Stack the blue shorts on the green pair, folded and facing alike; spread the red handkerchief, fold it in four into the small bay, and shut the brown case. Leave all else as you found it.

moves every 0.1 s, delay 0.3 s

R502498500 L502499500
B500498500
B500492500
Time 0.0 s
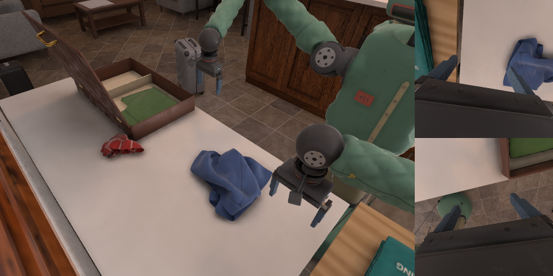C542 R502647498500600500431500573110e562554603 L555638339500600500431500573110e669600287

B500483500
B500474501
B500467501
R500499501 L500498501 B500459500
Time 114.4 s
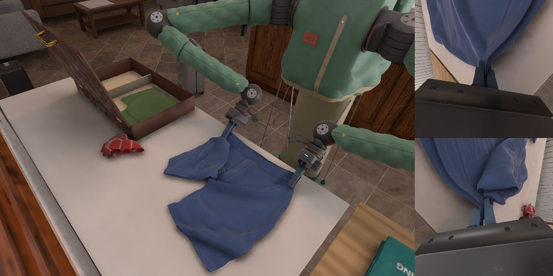C542 R518677446449571451448429452005e450589535 L575677387449571451551570549003e691599333

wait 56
R496490497501500500500 L496490498500500500500
R492482493502500499500 L492482494501500499500
R489477491502500498500 L489477491502500498500
R489478491502500497500e498477507 L488477491502500498500e494480496
R489477491502500497500e498476507 L488476491502500498500
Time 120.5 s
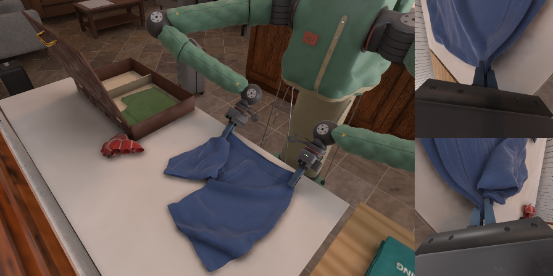C542 R517675445449571452448430451005e449586536 L574675386449571452552570549003e691597332

R489476490502500498500e498476505 L488476491502500498500
R488477490502500498500e499479505 L488476490502500497500
R488476489502500498500e500479506 L488475490502500497500e495489499
R487475490502500498500e500479507 L487474490502500498500e495484498
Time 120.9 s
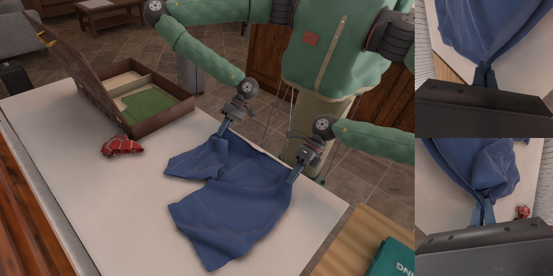C542 R513666441452575454446433449005e448577539 L569666382451574454554567551003e690588331

R488475490502500497500e500479506 L488475490502500498500e493484498
R487472489502500497500 L486472489502500498500
R487474489502500497500 L487473489502500497500
R486472488502500497500 L486471488502500497500
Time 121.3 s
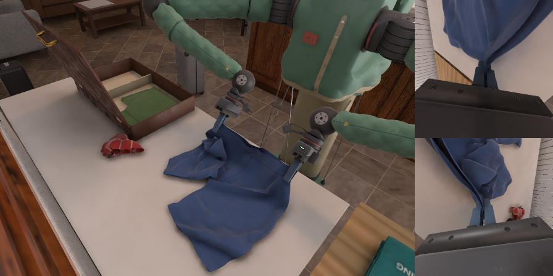C542 R507657436454577457444437447005e448567541 L564657377454578457556563553003e688581330

R486471488503500497500 L486470488503500497500
R485469488503500497500e503478502 L485469487503500497500
R485469487503500497500e503478501 L485469487503500497500
R485467486503500497500e503479500 L484468487503500497500
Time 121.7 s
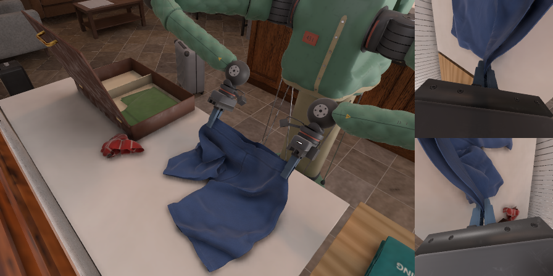C542 R502646431458581459441441444005e449559544 L558646371457581459559559555003e687575330

R484468486503500497500e503482500 L484467487503500497500
R484467487503500497500e503484500 L484467486503500497500e487481500
R484467487502500497500e503484500 L484468486503500496500
R484467486503500497500 L484466486503500496500
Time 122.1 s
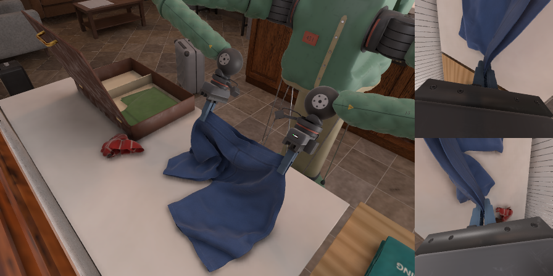C542 R496634425461585463439447442005e450549546 L552633365461584463561554558003e684567330

R483467486503500497500 L484466487503500497500
R484467486503500496500 L484467486503500497500
R484467486503500496500 L484467485503500497500
R484468486503500497500 L484468486503500497500
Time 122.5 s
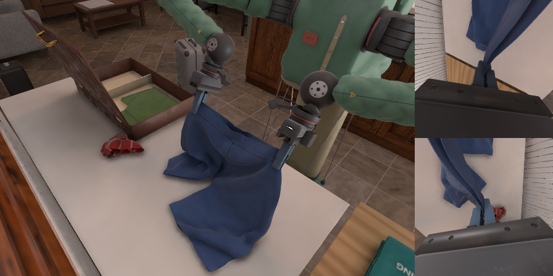C542 R488619418466588468436453439005e452542546 L544619358466588468564547561003e680560330

R484469486502500497500e504489488 L484468486502499497500
R485469486502500497500 L485469487502499497500
R485469487502500497500 L485469487503500497500e479486502
R485472488503500498500 L485471487503500497500
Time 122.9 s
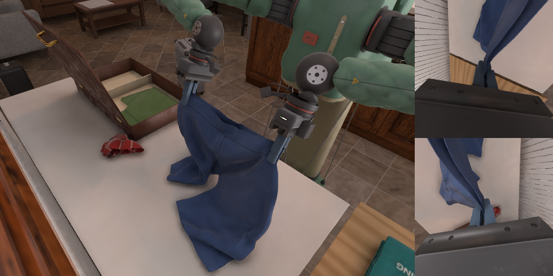C542 R482608412470591471434458437005e453537544 L538607353469591471566542562003e675554330

R485471487503500498500 L485471487502500497500
R486472487502500498500 L485472487502500497500
R485472487502500497500e504493482 L486472486502500497500
R485474488502500497500 L486473488502500498500
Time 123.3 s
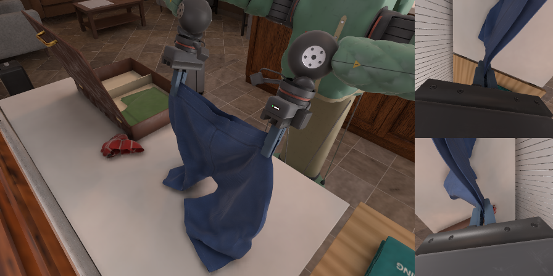C542 R475596406473593475433463436005e455533540 L532596346474593475567536564003e668548331

R485473487502500498500 L486472488502500498500
R485473488502501498500 L486473488502500498500e475490504
R485472487502501498500 L485473487502500497500e473488505
R485474488502500498500 L485474487502500497500
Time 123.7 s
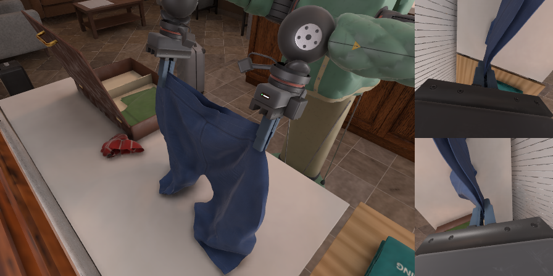C542 R469585400477595478431469435005e456529536 L525585340477595478569532565003e662544332

R485475488502500498500 L486475487502500498500
R485475488502500497500 L486474487502500498500
R486475488502500497500e506496474 L486474487502500498500
R485476488502500498500e507495474 L486475487502500498500
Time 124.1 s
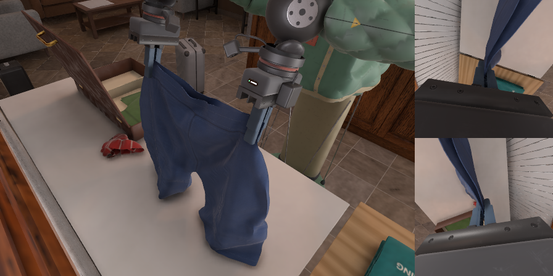C542 R461574393481596482430474434005e458526530 L518574333481597482570526566003e654539334

R487476489502500499500 L487477488502499498500
R492485494501500499500 L492485493
hold
R500497502 L501497502
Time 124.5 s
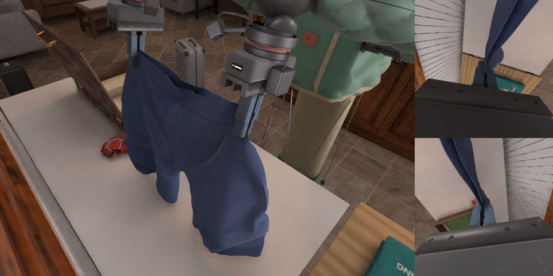C542 R456565388484598485429478433005e461523523 L513565328484598485571522567003e646535336

hold
hold
hold
hold
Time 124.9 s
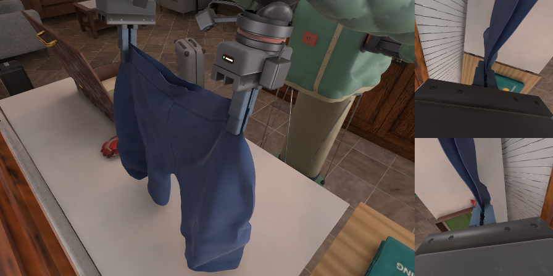C542 R454563387485598486429479433005e461522522 L511563327485598485571521568003e645535336

hold
hold
hold
hold
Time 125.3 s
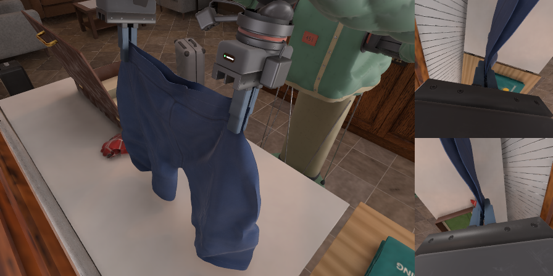C542 R454563387485598485429479433005e461523522 L511563327485598485571521568003e645535336

hold
hold
hold
hold
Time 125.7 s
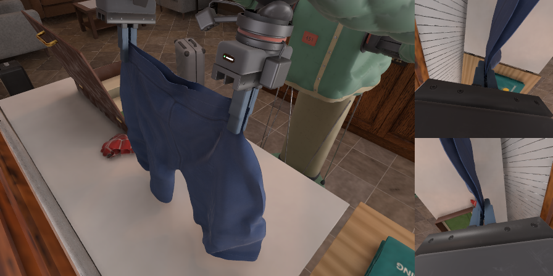C542 R454563387485598485429479433005e461523522 L512563327485598485571521568003e645535336

hold
hold
hold
hold
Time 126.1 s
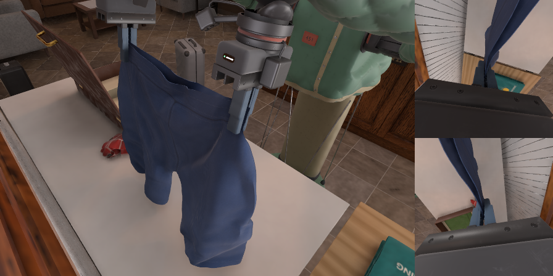C542 R454563387485598485429479433005e461523522 L511563327485598485571521568003e645535336

hold
hold
hold
hold
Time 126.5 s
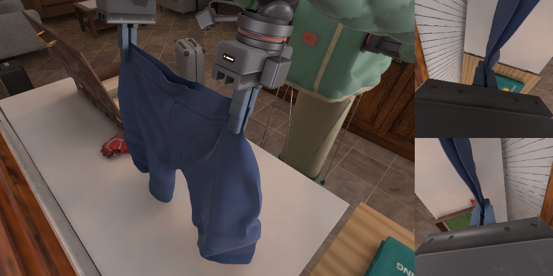C542 R454563387485598485429479433005e461523522 L512563327485598485571521568003e645535336

hold
hold
R483498487499500501500 L485498485499500501500
R467498473498500503500e506510465 L470498470498500502500e462504507
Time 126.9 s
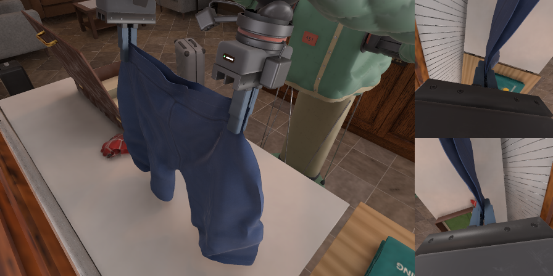C542 R454563387485598485429479433005e461523522 L512563327485598485571521568003e645535336

R460500467497500503500e508510460 L463500463497500503500e457504509
R464501471497500503500e507511464 L467500467496500504500e463505509
R470499477496500504500e507512468 L474498473496500504500e466505507
R477497483496500504500e506510472 L480496479496500504500
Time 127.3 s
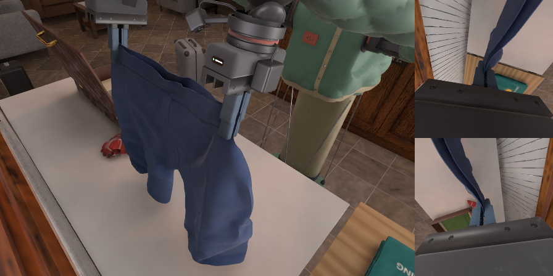C542 R446563379482597484430476433005e463524514 L504563319483597484570523567003e636535338

R482497487497500504500 L485496484497500503500
R485498490497500503500 L488497488497500503500
R490501493497500503500 L492500491497500503500
R493503496 L494502494
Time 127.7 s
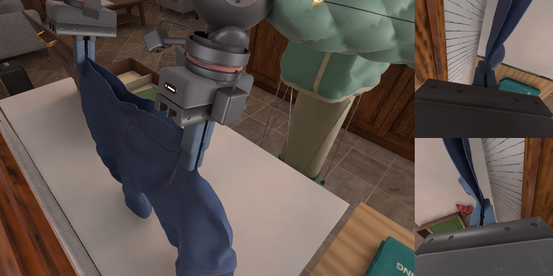C542 R433563369479596479431470434005e465526506 L493563307478595479569530566003e628535340

R500505501498500502500 L500505501499500502500
R506509506 L506510507498500502500
R513516514499500502500 L514517513
R519521518499500502500e492511510 L518521517499500501500
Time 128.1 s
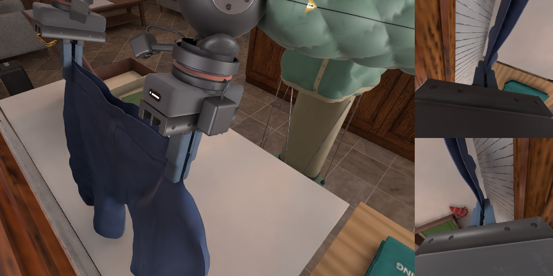C542 R430565366475594476432466435005e465527505 L489565303475594477568534565003e627537340

R520526520e492511513 L520525519499500501500
R520526519498500501500 L520526519499500501500e515513493
R520529519 L521529520499500502500
R520527519498500501500 L520527520499500502500
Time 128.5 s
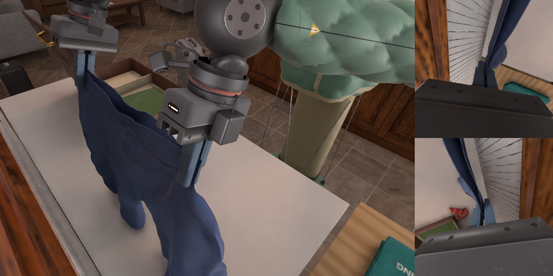C542 R435573371473593475433463436005e461529514 L495572308474593474567537564003e636541336

R521530521498500502500 L521530521499500502500
R522529522498500502500e493513512 L521529521498500502500
R523532523498500502500e494512511 L523531523498500502500
R524531523498500502500 L525531523498500503500
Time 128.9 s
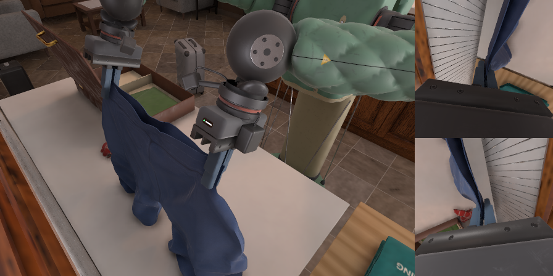C542 R443585379471592472433460437005e457533523 L503585316471592472566540563003e647546333

R525533524498500502500 L525533523498500503500e519517495
R525533524498500503500 L525532524497500503500e517515496
R525533524497500503500 L525533524497500503500e515515497
R523531522497500502500 L523531522498500502500e513517497
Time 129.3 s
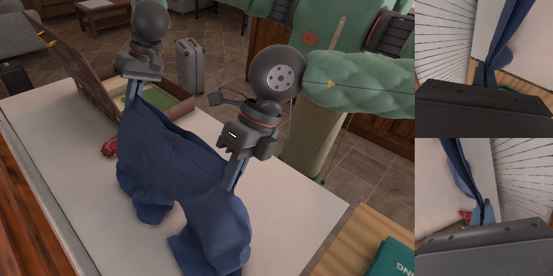C542 R454600389467589469435455439005e455536532 L514600326468589469565545562003e659552331

R515521516 L515520515499501501500
R506506506 L506506507
hold
hold
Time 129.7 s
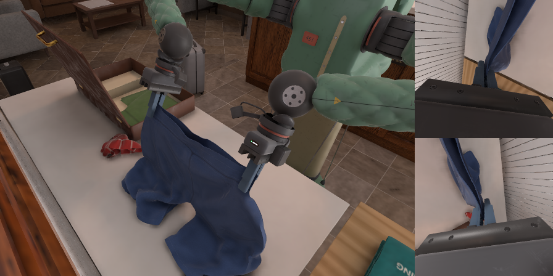C542 R462612397464587466436451440005e453541537 L522612334465587466563549560003e667557330

hold
hold
R501497502
R501497502 L501497502
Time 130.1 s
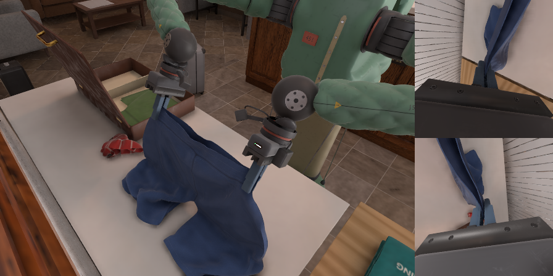C542 R463613397465587466436451440005e453541537 L523613334465587467564548560003e667557330

hold
hold
hold
hold
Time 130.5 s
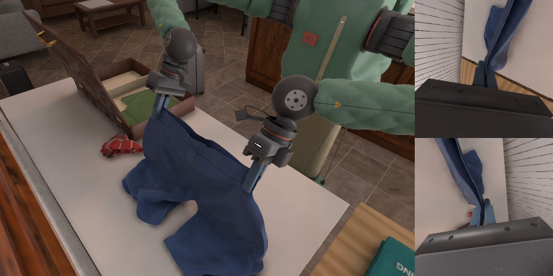C542 R463613398465587466436451440005e453541537 L523613335465587467564549560003e667557330

R511512511499500502500 L511512510498500502500
R521526520498500503500 L521526520497500503500
R527534526497500503500 L526533525497500504500
R525531524497500503500e496517504 L524530524497500503500
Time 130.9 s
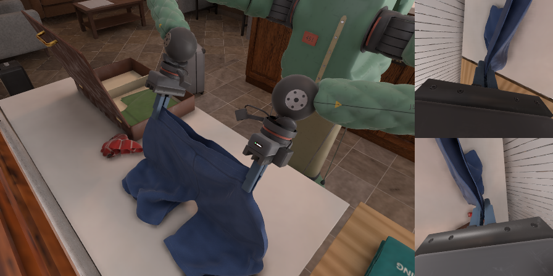C542 R463613398464587466436451440005e452541538 L523613335465587466564549560003e668557330

R524531523497500503500e496517503 L524531523498500503500
R523530522497500503500e496518502 L523530522498500503500
R522529522498500502500e496520502 L523529521498500503500
R522528521498500502500e497520499 L522527522497500502500
